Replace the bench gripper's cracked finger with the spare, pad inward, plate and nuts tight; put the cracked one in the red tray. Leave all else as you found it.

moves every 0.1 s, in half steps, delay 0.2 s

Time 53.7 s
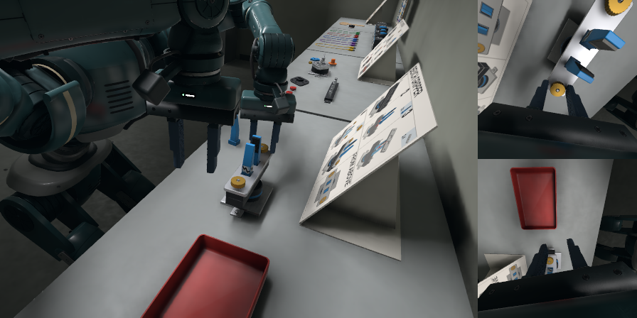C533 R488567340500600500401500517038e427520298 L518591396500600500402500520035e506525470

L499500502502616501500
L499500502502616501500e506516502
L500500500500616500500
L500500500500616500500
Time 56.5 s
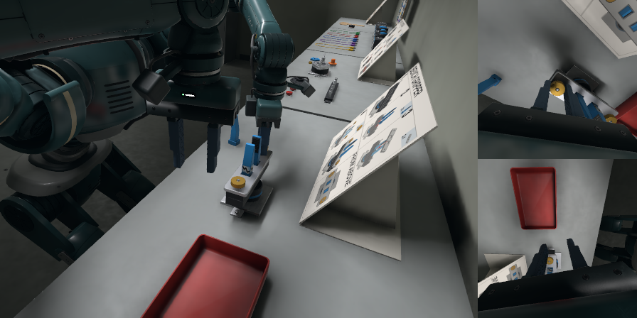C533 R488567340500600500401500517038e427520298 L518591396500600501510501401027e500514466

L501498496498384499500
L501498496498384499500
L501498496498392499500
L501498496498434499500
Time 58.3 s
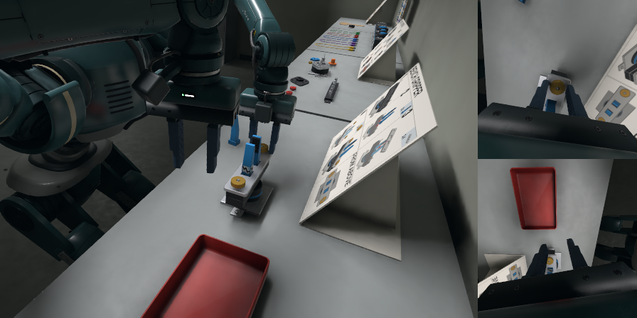C533 R488567340500600500401500517038e427520298 L518591396500600500591500459035e492506460

L500502500500616500500
L500502500501616498500
L502500501501616498500e519524514
L499500502500614500500
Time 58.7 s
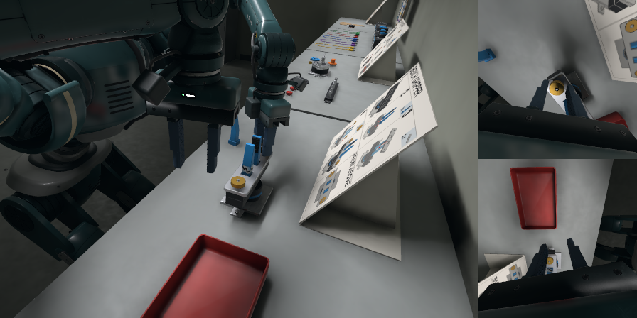C533 R488567340500600500401500517038e427520298 L518591396500600500525500403035e498512465

L499502502500616500500
L500502500500618500500
L500500500501616498500
L500500500501616498500e512522508
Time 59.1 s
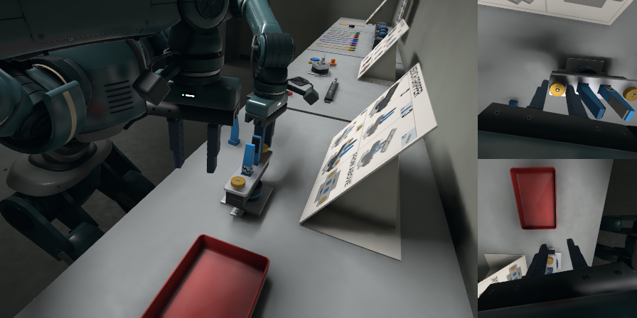C533 R488567340500600500401500517038e427520298 L518591396500600500440500420035e503518468

L500502500502616501500
L500502500502616501500
L501502502500618500500
L499500502500616500500e508518507
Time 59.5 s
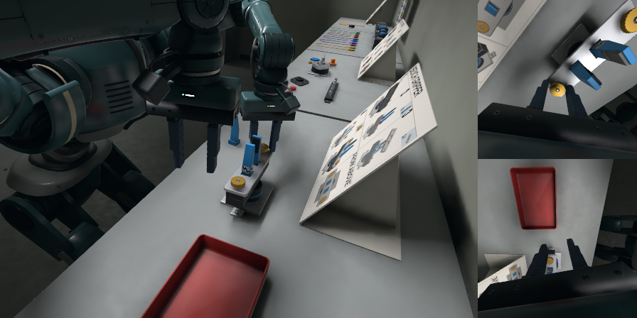C533 R488567340500600500401500517038e427520298 L518591396500600500400500496035e506524470

L500500500500616500500
L500500500500616500500
L500502500500616500500
L500500500501616498500e506518502
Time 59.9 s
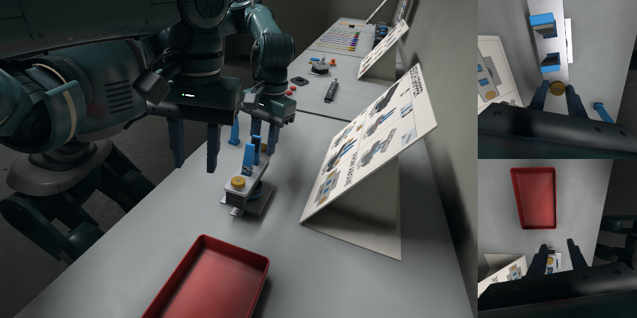C533 R488567340500600500401500517038e427520298 L518591396500600500435500576035e508529471

L500500500501616498500
L500500500500610500465
L500502500502568501500
hold
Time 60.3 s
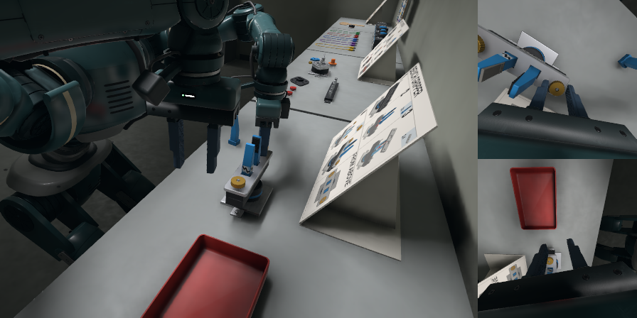C533 R488567340500600500401500517038e427520298 L518591396500600500518500598035e510534472

L499500502500502500500
L499500502500492500500e498492501
L499500502500450500500e496484501
L499500502500404500500
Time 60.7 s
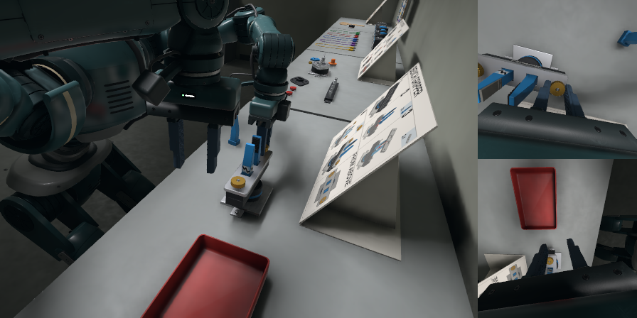C533 R488567340500600500401500517038e427520298 L518591396500600500536500593027e510536471

L499500502500384500500
L499500502500382500500
L499500502499382502500e492478500
L500500500498382501500
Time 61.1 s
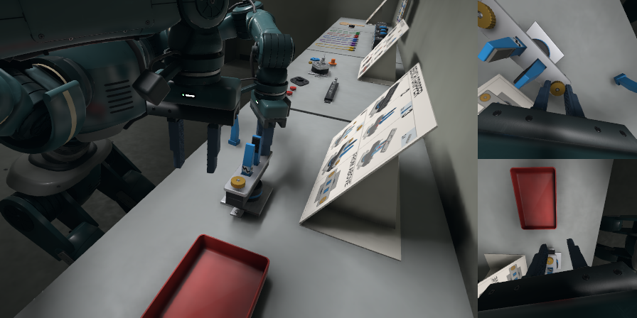C533 R488567340500600500401500517038e427520298 L518591396500600500468500595027e509532471

L500500500500382500500
L500500500500384500500
L500500500500386500500e487472494
L502500499500384500500
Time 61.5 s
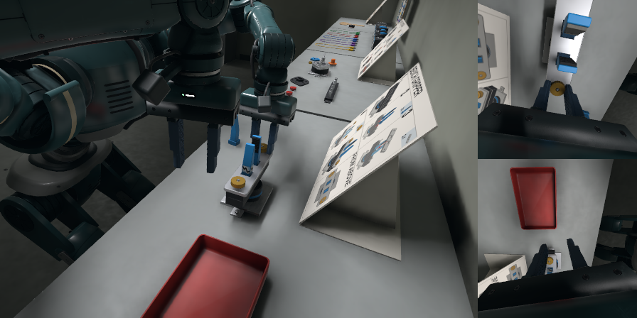C533 R488567340500600500401500517038e427520298 L518591396500600500406500533027e508528471

L502500499500382500500
L502498499500384500500
L502498499498384499500
L502498499498382499500e482468491
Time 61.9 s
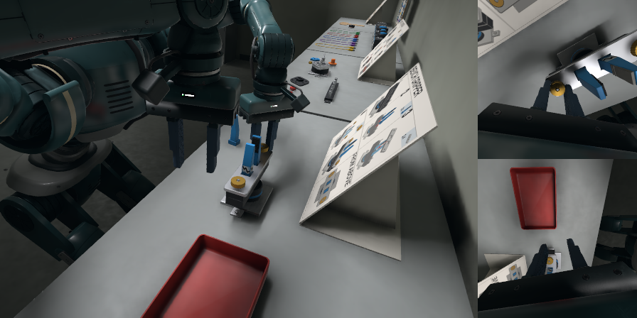C533 R488567340500600500401500517038e427520298 L518591396500600501415500448027e505522469

L502498499498384499500
L502498499498384499500
L502498499498384499500
L502498499498384499500e473470484
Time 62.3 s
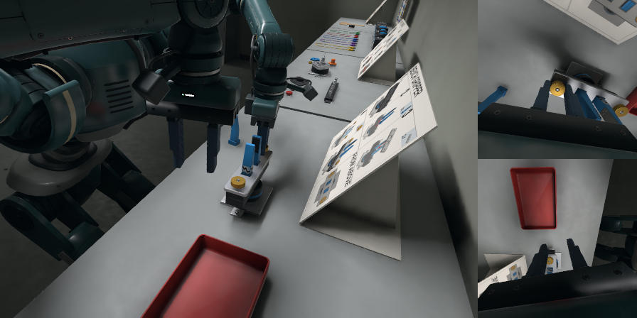C533 R488567340500600500401500517038e427520298 L518591396500600501488501401027e501516467

L502498499498384499500
L502498499498384499500
L502498501498384499500
L502498501498392499500
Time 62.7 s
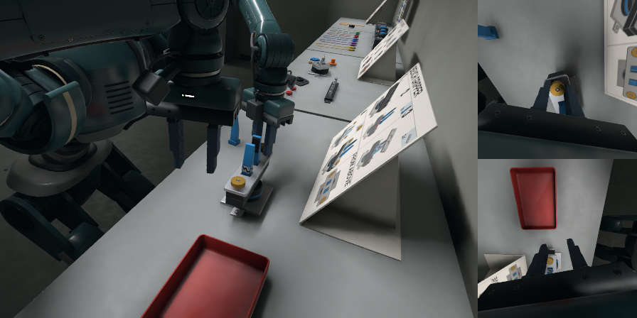C533 R488567340500600500401500517038e427520298 L518591396500600501570501429027e496510464

L502498501500432500500
hold
hold
hold
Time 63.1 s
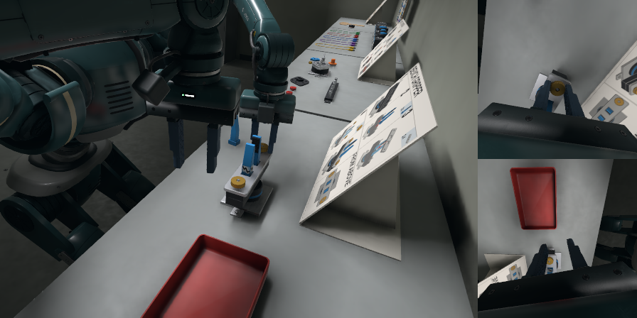C533 R488567340500600500401500517038e427520298 L518591396500600500599500485027e491506460

L502498501500500500510
L502498501500500500508
hold
L498500499
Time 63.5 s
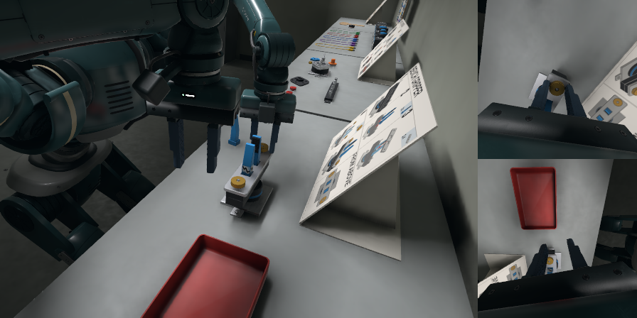C533 R488567340500600500401500517038e427520298 L519591396500600500599500485036e491505460

L498500499500528500500
L500500500501576498500
L500500500501606498500
L499502502500614500500e526524518
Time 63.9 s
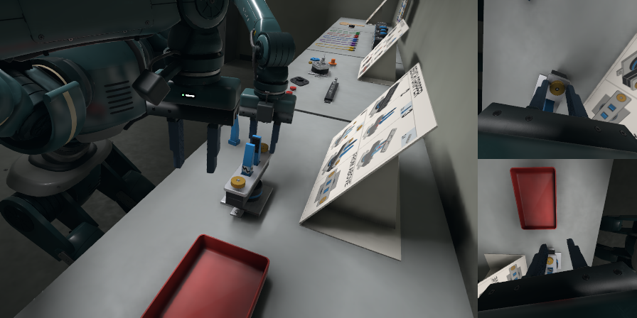C533 R488567340500600500401500517038e427520298 L518591396500600500595500468035e492506460

L499502502500616500500
L500500500501616498500
L500500500501618498500
L500500500502616501500
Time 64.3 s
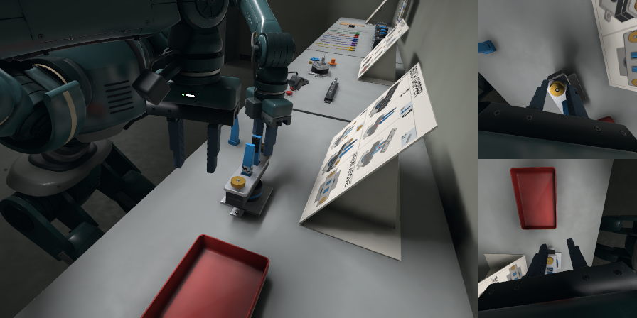C533 R488567340500600500401500517038e427520298 L518591396500600500536500407035e497511465

L500500500502614501500
L502500501500616500500
L502500501498616499500e514522510
L500502500501614498500
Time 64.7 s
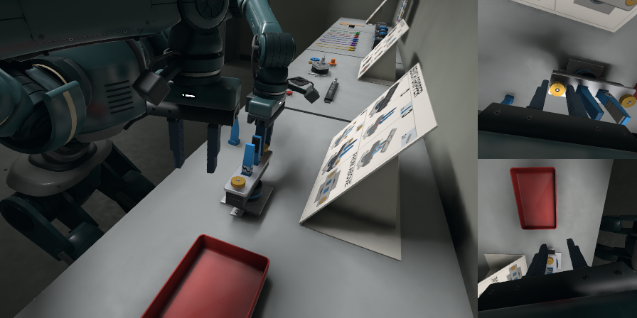C533 R488567340500600500401500517038e427520298 L518591396500600500449500414035e503518468

L498502499501616498500
L500500500500616500500
L499500502500616500500
L500502500500616500500e510520503
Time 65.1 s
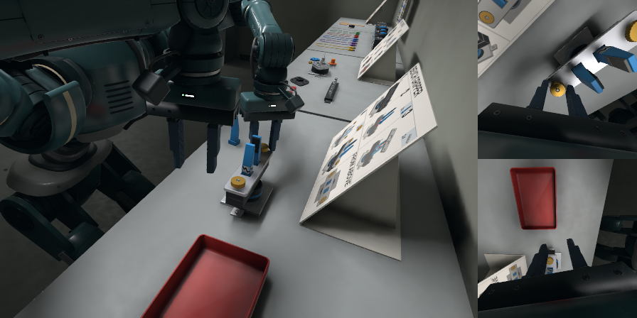C533 R488567340500600500401500517038e427520298 L518591396500600500401500486035e506524470

L500502500502616501500
L500500500502616499500
L500500500500616500500
L500500500500616500500
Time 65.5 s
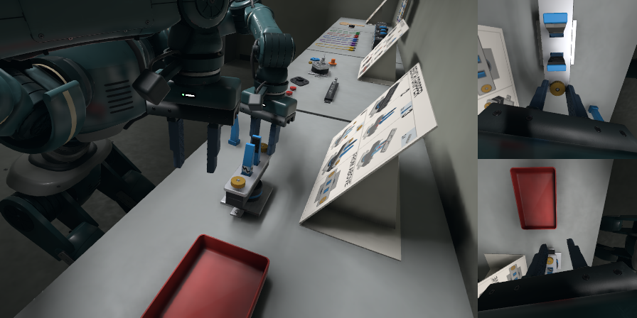C533 R488567340500600500401500517038e427520298 L518591396500600500427500568035e508529471

L500500500500616500500e504514501
L500500500500616500500
L500500500500588500465
L500500500500544500500
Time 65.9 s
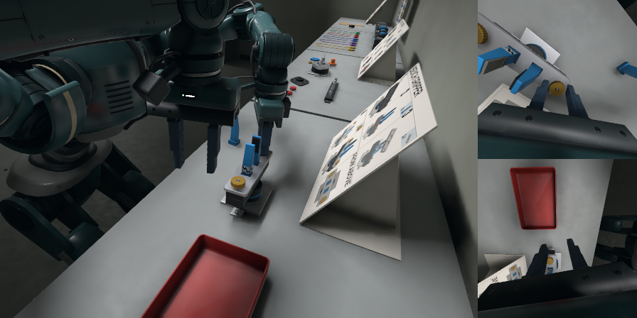C533 R488567340500600500401500517038e427520298 L518591396500600500508500600035e510533471

L500500500
hold
L501500502502472501500
L499500502502424501500
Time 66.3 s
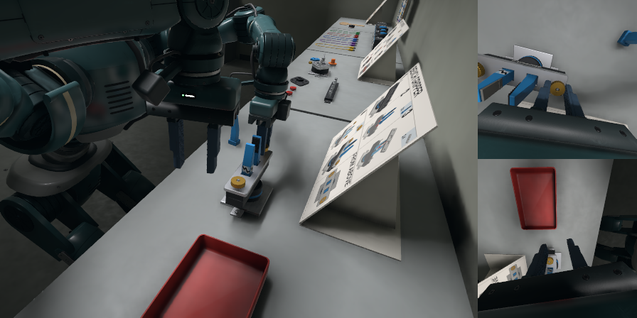C533 R488567340500600500401500517038e427520298 L518591396500600499537501593026e510536471

L499500502500392500500e494478500
L499500502500384500500
L499500502500382500500
L499500502500384500500
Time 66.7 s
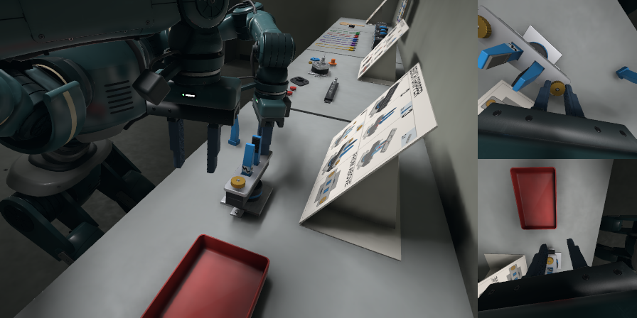C533 R488567340500600500401500517038e427520298 L518591396500600500478500598026e510533471

L500500500500384500500e491476495
L500500500500384500500
L500500500499382502500
L500500500499384502500e488474492
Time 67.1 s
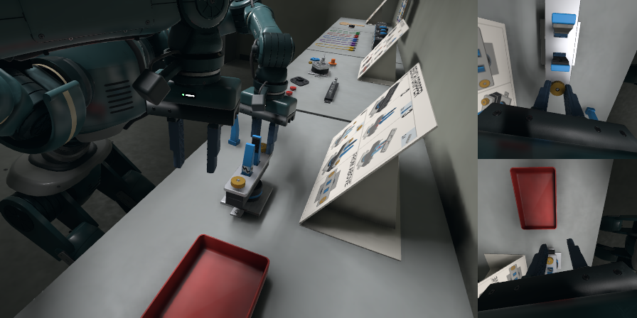C533 R488567340500600500401500517038e427520298 L518591396500600500410500544026e508529471

L502500499500384500500
L502498499500382500500
L502498499498382499500
L502498499498384499500
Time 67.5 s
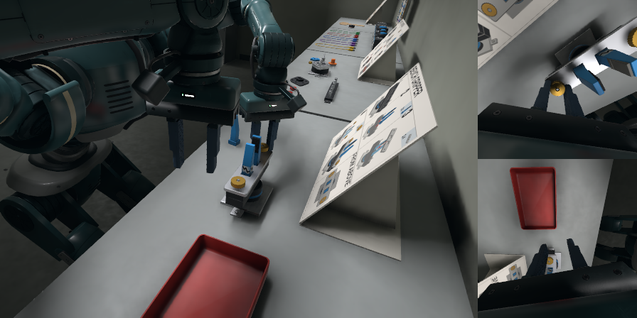C533 R488567340500600500401500517038e427520298 L518591396500600501410500457026e505523470

L502498499498384499500e482470491
L502498499498384499500
L502498499498382499500
L502498499498384499500
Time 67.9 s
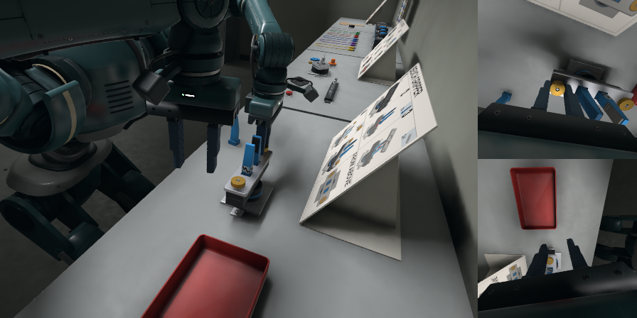C533 R488567340500600500401500517038e427520298 L518591396500600501477501403026e502517468

L502498499498384499500e475470484
L502498499498384499500
L502498501498386499500
L502498501499382502500
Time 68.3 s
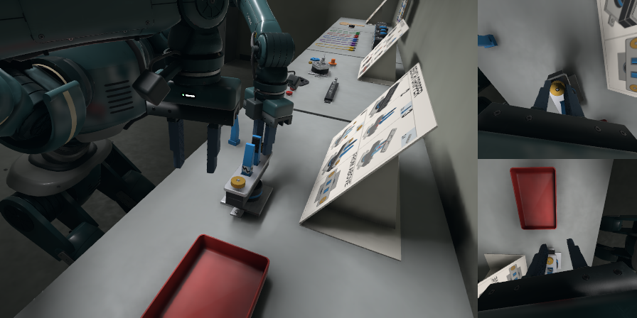C533 R488567340500600500401500517038e427520298 L518591396500600500562500421026e497511464

L500494500500410500500
L500488500500458500500
L500488500
hold
